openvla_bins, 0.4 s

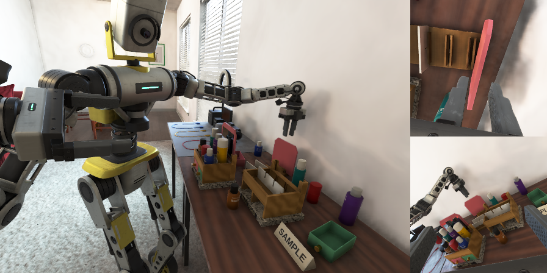R -151 -25 337, 84 -4 55, 43 65 -62, 110. L 393 -15 931, -5 94 33, 95 -5 31, 26. Base. Camera 473, 5 -94 -33

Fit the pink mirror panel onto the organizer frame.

128 128 128 128 128 128 255 126 156 140 127 128 128 61 128 128 128
